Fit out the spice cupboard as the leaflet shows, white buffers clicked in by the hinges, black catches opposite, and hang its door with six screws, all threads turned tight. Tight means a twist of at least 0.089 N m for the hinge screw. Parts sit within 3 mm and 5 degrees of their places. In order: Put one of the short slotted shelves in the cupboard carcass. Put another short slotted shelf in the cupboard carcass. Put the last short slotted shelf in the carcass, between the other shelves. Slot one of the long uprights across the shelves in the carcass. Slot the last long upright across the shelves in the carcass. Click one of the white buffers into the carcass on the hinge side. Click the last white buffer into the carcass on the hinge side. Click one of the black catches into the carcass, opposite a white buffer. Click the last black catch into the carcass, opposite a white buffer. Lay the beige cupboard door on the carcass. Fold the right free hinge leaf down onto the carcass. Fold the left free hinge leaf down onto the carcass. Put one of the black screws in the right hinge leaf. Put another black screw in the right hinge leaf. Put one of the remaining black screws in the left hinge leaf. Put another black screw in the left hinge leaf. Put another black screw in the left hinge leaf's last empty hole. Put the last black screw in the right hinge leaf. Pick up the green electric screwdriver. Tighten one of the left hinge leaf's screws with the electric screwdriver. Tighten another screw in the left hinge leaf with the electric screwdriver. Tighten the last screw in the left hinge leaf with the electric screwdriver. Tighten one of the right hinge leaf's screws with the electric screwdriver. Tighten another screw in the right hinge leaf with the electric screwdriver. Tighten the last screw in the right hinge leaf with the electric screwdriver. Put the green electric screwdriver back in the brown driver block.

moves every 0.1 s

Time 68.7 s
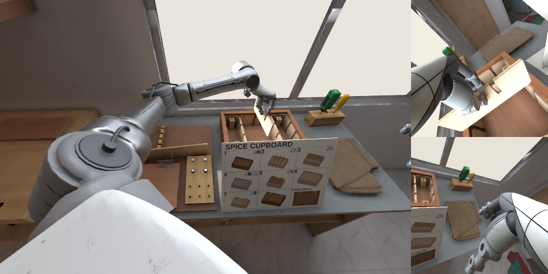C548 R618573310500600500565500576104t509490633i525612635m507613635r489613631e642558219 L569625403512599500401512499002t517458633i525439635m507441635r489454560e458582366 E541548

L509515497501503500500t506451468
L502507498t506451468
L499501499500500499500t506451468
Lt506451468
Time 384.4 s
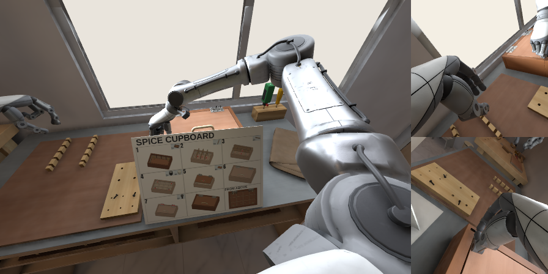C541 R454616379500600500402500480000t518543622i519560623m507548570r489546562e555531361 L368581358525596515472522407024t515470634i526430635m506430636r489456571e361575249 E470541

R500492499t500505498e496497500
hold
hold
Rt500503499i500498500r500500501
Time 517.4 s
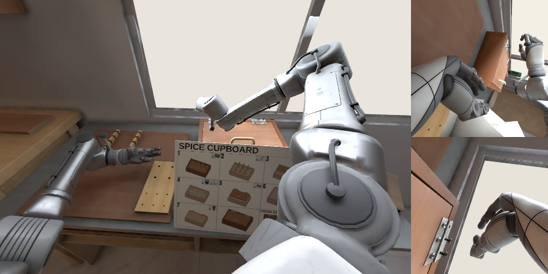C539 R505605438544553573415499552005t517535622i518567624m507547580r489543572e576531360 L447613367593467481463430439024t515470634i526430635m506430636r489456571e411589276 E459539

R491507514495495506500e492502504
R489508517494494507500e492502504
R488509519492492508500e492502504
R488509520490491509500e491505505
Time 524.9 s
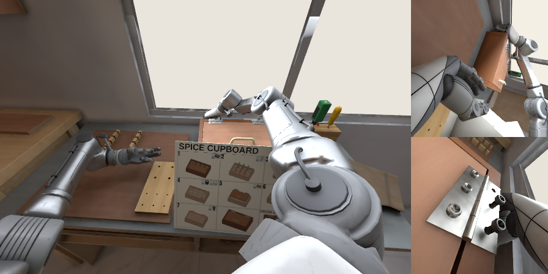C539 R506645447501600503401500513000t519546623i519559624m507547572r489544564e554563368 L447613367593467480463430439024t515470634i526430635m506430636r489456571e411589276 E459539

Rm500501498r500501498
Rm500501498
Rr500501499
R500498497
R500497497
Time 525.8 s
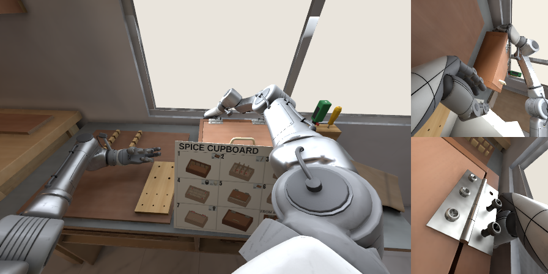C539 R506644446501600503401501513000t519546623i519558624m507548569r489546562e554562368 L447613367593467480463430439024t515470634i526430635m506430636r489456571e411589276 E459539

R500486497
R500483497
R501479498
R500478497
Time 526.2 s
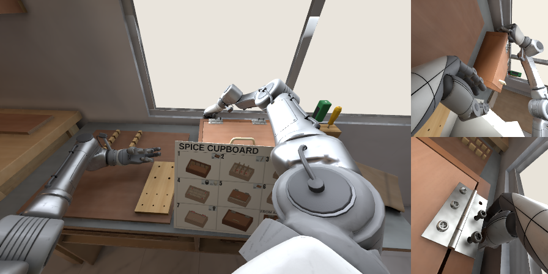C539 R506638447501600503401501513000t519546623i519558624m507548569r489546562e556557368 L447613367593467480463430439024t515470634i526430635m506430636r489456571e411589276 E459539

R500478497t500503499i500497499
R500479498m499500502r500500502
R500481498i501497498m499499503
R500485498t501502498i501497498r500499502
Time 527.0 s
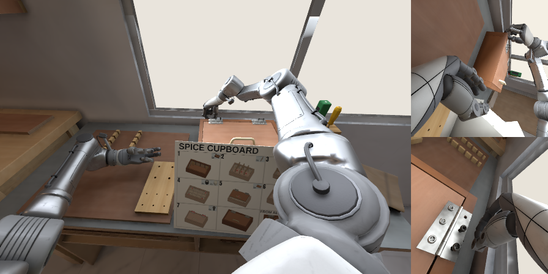C539 R506628447501600503401501513000t519546622i520558624m507547573r489545565e558550368 L447613367593467480463430439024t515470634i526430635m506430636r489456571e411589276 E459539

hold
Ri500498499
R500498499499501500500
R502496504497502501500t500498500i500501499m500500502r500500502
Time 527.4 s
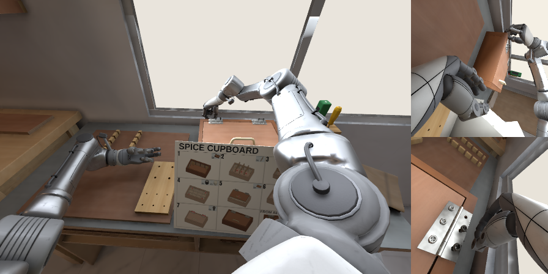C539 R506628447501600502401501513000t519546622i519559624m507547573r489545565e558550368 L447613367593467480463430439024t515470634i526430635m506430636r489456571e411589276 E459539

R504495508494503501500t498491501i499506500r500499504e471525506
R510499509492504501500t498487500i499510500m500501504r500499506e462535505
R502493507495502501500t498489500m500501504e462540503
R494488503t499494500i499505500m500500502e473531500
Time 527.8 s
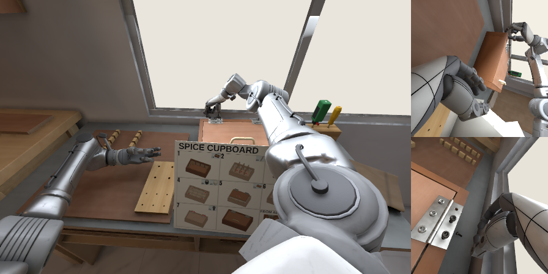C539 R509626451499600493402500517007t517534622i519567624m507548577r489543571e547560369 L447613367593467481463430439024t515470634i526430635m506430636r489456571e411589276 E459539

R493491497500499500500m500500502e485516498
Le504494505
Rm500500502 Le505493505
Rt500501500m500499501 Le506491506
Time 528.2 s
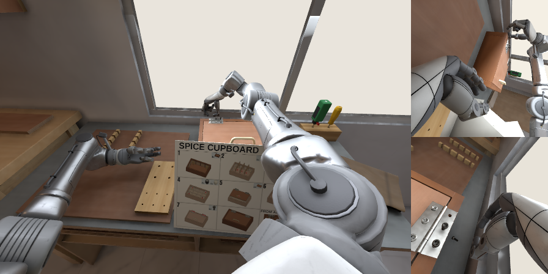C539 R507624452499600493401500516010t517533622i518569624m507548579r489544571e543564369 L447612367593467480463430439024t515470634i526430635m506430636r489456571e410589276 E459539

Rm500499501 Le505492505
Le505492505
Le505492505
Le505492505
R500497494 Le505492505
hold
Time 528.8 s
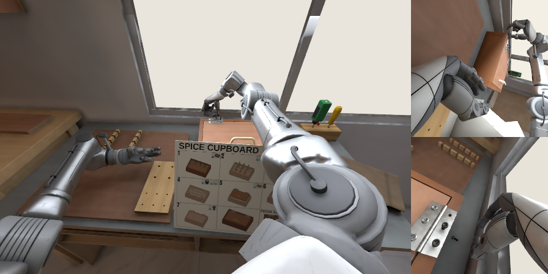C539 R507624452499600493401500517009t517533622i518569624m507547580r489544571e543564369 L447613367592467481463430439024t515470634i526430635m506430636r489456571e411589276 E459539

R500498493
hold
hold
R501498494
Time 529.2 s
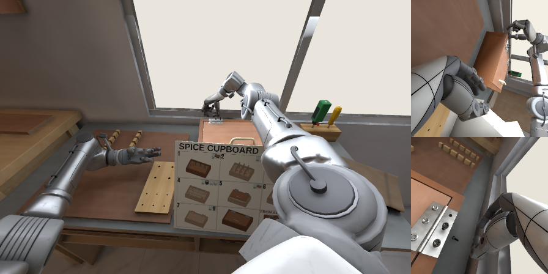C539 R507625451499600493401500516009t517533622i518569624m507547580r489544571e543564369 L447613367593467480463430439024t515470634i526430635m506430636r489456571e411589276 E459539

R505501494500501499500
R511506493499503499500e509492499
R512510490499504499500e517482500
R507507486500503499500e522477500
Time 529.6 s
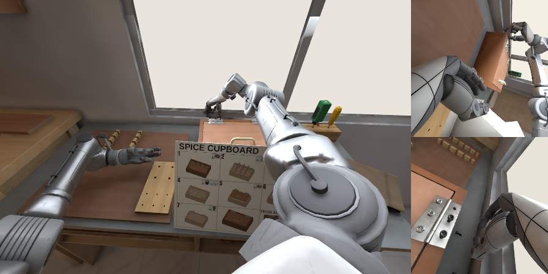C539 R510628450500600491402501520009t517533622i518569624m507547580r489544571e548559369 L447613367593467480463430439024t515470634i526430635m506430636r489456571e411589276 E459539

R497500483502500499500e523480498
R488491484504498500500e519482498
R485488486505496501500e513488497
R488489490504497501500e508494499
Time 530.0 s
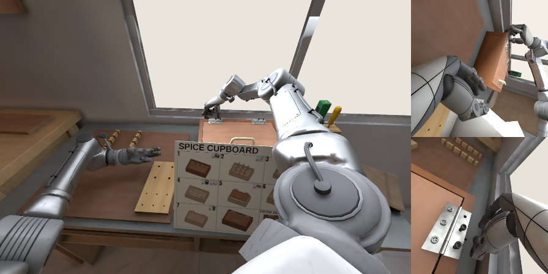C539 R507626445500600496402501518009t517533622i518569624m507547580r489544571e557549368 L447613367592467480463430439024t515470634i526430635m506430636r489456571e411589276 E459539

R494493494502498501500
hold
R501499498500500500500
hold
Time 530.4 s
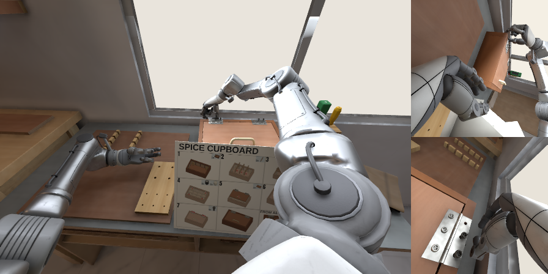C539 R506626445500600498401500516009t517533622i518569624m507547580r489544571e559548367 L447613367593467480463430439024t515470634i526430635m506430636r489456571e411589276 E459539

R500499498
R500509498
R500521498
R500530499
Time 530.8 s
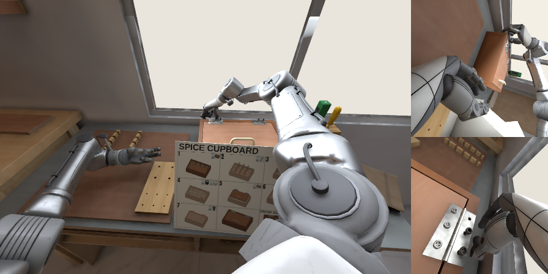C539 R506631445500600498401500516009t517533622i518569624m507547580r489544571e558551368 L447613367593467481463430439024t515470634i526430635m506430636r489456571e411589277 E459539

R499532499
R500529499
R500524498
R500514498
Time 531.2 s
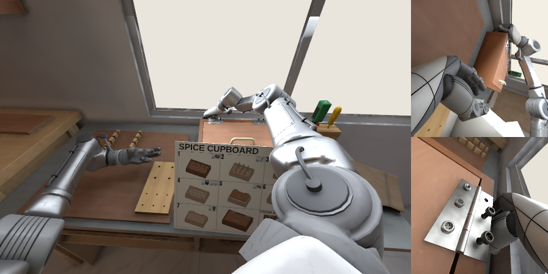C539 R506643445500600498401500516009t517533622i518569624m507547580r489544571e554561368 L447613367593467481463430439024t515470634i526430635m506430636r489456571e411589276 E459539

hold
hold
hold
hold
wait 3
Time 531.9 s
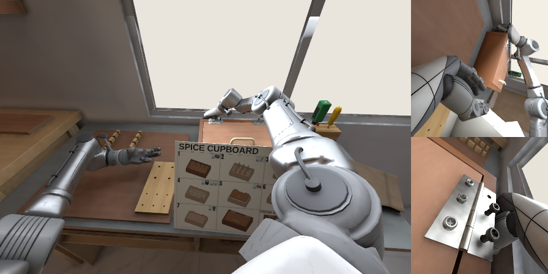C539 R506644445500600498401500516009t517533622i518569624m507547580r489544571e554563368 L447613367593467481463430439024t515470634i526430635m506430636r489456571e411589276 E459539

R500498499
hold
R500499499
hold
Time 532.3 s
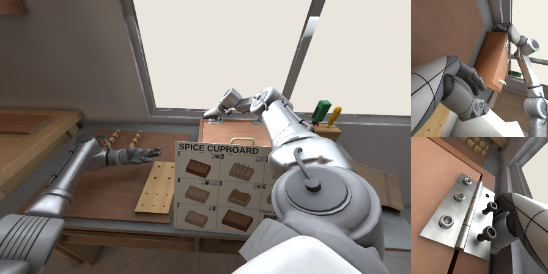C539 R506644446500600498401500516009t517533622i518569624m507547580r489544571e553564368 L447613367593467480463430439024t515470634i526430635m506430636r489456571e411589276 E459539

hold
R500500496
R500502495
R500503495
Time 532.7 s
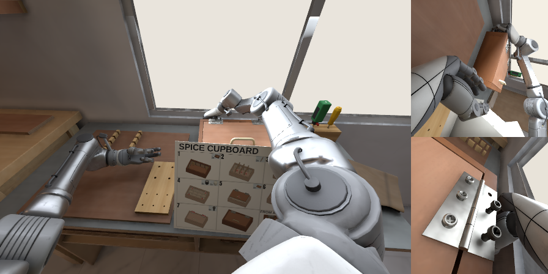C539 R505645446500600498401500516009t517533622i518569624m507547580r489544571e553564368 L447613367593467480463430439024t515470634i526430635m506430636r489456571e411589276 E459539

R500502496
hold
R500499498
hold
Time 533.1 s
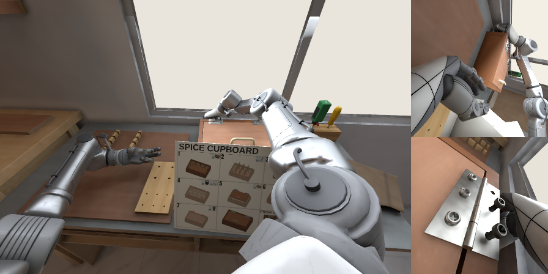C539 R505646446500600498401500516009t517533622i518569624m507547580r489544571e553565368 L447613367593467480463430439024t515470634i526430635m506430636r489456571e411589276 E459539

R500499497
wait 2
Rt500502500
R500498496t501505500i501497500
hold
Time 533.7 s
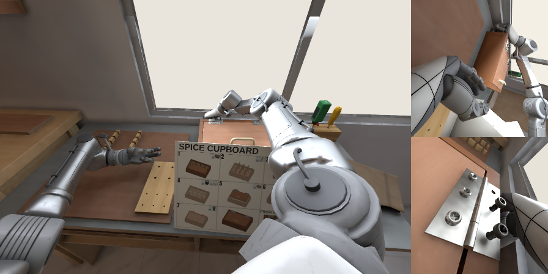C539 R505646445500600498401500516006t517535622i518569624m507547580r489544571e553565368 L447613367593467481463430439024t515470634i526430635m506430636r489456571e411589276 E459539

Rt501505500i500497500
Rt501505500i500497500
Rt501505500i500497500
Rt501505500i500497500
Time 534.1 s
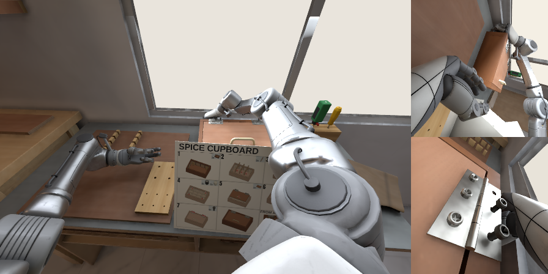C539 R505646445500600498401500516000t518542622i519565624m507547580r489544571e553564368 L447613367593467480463430439024t515470634i526430635m506430636r489456571e411589276 E459539

Rt501505500i500497500
Ri500497500
Ri500496500
Ri500496500
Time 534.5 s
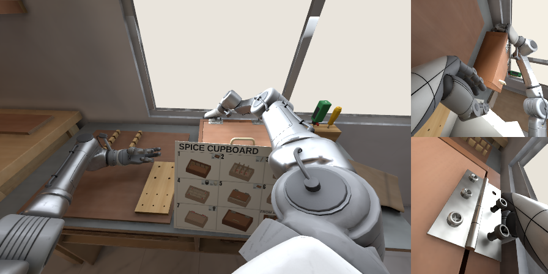C539 R505646445500600498401500516000t519546622i519562624m507547580r489544571e553564368 L447613367593467480463430439024t515470634i526430635m506430636r489456571e411589276 E459539

R500498497i501496500
R500497497t500503499i500498499r500500499
R500496497t501506497i501496497m500500497r500500497
R500495497t501505498
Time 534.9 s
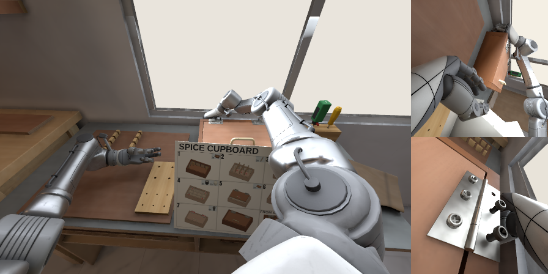C539 R505645445500600498401500516000t519547622i519560624m507547579r489544570e554564368 L447613367593467481463430439024t515470634i526430635m506430636r489456571e411589276 E459539

R500493497i501495498m500500496r500500497
R500491497t500504499m500500497r500500497
R500488497t500504499m500500497r500500497
R500485498m500500497r500500497
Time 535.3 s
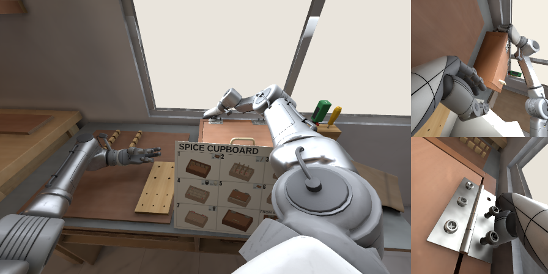C539 R505643445500600498401500516000t519547622i519559624m507547575r489544566e555561368 L447613367593467480463430439024t515470634i526430635m506430636r489456571e411589276 E459539

R500482498t500504498m500500497r500501497
R500480497t500504498m500500497r500501497
R500480497t500504498m500500497r500501498
R500481497t500502499i500498499m500501499r500501499
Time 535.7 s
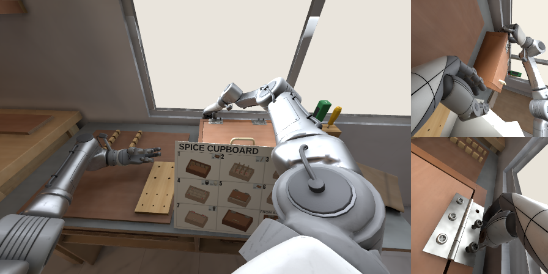C539 R505636445500600498401500516000t519547622i519559624m507547571r489545563e557556368 L447613367593467480463430439024t515470634i526430635m506430636r489456571e411589276 E459539

R500485498m500501501r500500501
R500490498r500500502
R500494498t500502499m500500502
hold
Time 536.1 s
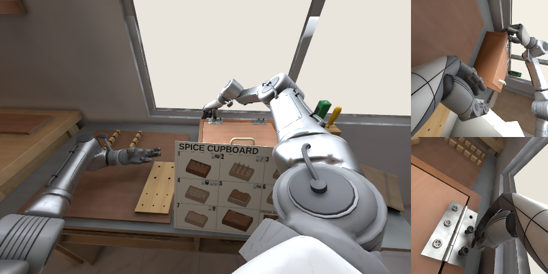C539 R505631445500600498401500516000t519547622i519560624m507548572r489545564e558553368 L447613367593467481463430439024t515470634i526430635m506430636r489456571e411589276 E459539

Rr500500501
hold
R500497499i500498499m500500501
R501491505501502500500t500498500i500500499m500500502r500499502
R501484512502504499500t499492500i500504500m499500505r500499504
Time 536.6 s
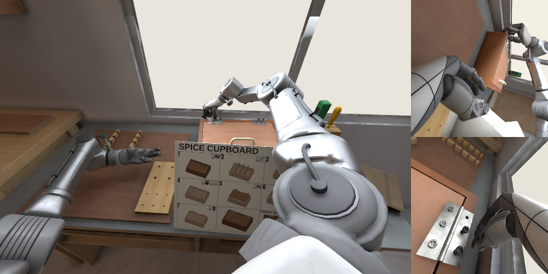C539 R506629447500600499402500518000t519546622i519560623m507547574r489544566e557553368 L447613367593467480463430439024t515470634i526430635m506430636r489456571e411589276 E459539

R501481516502505499500t498488500i499507500m499500506r500499505
R500483514501505500500m500500505r500499504
R500489507
R500495501501501500500m500500501r500500501
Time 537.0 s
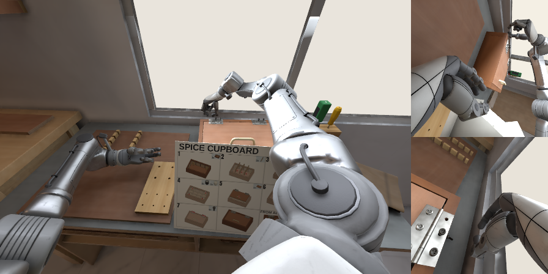C539 R506624453500600500403500523006t517535622i518567624m507547580r489543571e553554368 L447613367593467481463430439024t515470634i526430635m506430636r489456571e411589276 E459539

hold
R500498497
hold
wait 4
R501499496
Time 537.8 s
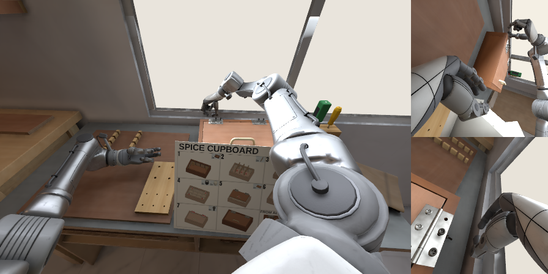C539 R506624453500600501403500523006t517535622i518567624m507547580r489543571e553554368 L447613367593467480463430439024t515470634i526430635m506430636r489456571e411589276 E459539

hold
hold
hold
R499499496499499500500
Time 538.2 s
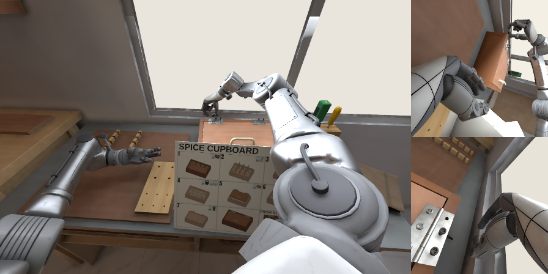C539 R506624453500600500403500523006t517535622i518567624m507547580r489543571e553553368 L447613367593467480463430439024t515470634i526430635m506430636r489456571e411589276 E459539

R497499489497497500500e491503502
R495500479493495501500e492497501
R496499474491495502500e493495502
R498499478492496502500e491500501 Le504494504
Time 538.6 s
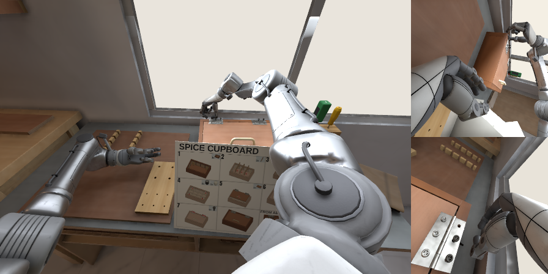C539 R504625445499600491401500517006t517535622i518567624m507547580r489543571e553552369 L447614367592467481462431439024t515470634i526430635m506430636r489456571e412589277 E459539

R500499487495498501500
R500500494498499500500
hold
hold
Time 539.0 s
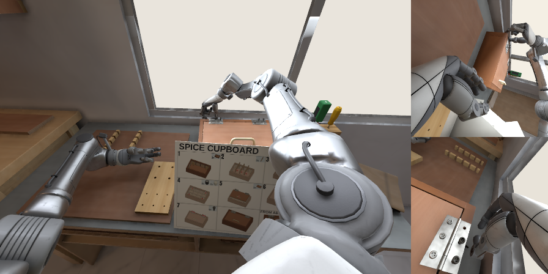C539 R504625443498599488401500515006t517535622i518567624m507547580r489543571e552550369 L447613367593467480463430439024t515470634i526430635m506430636r489456571e411589276 E459539

R501510497
R501522497e494532499
R500532497e491542498
R501534497
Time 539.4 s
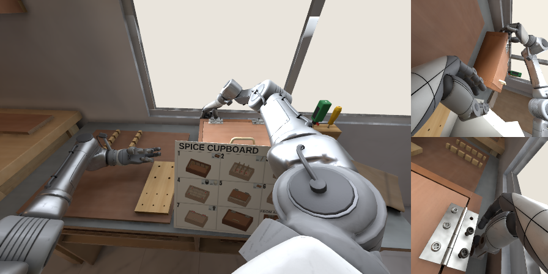C539 R504635444498599488401500515006t517535622i518567624m507547580r489543571e551558369 L447613367593467481463430439024t515470634i526430635m506430636r489456571e411589276 E459539

R500530496
R500524496501500500500
R500513496
R500504496
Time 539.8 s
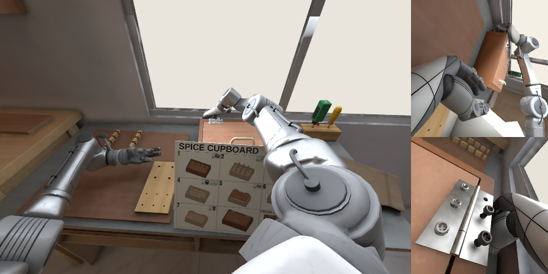C539 R504644444498599488401500515006t517535622i518567624m507547580r489543571e547570367 L447613367593467481463430439024t515470634i526430635m506430636r489456571e411589276 E459539

hold
hold
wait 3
R500497495
hold
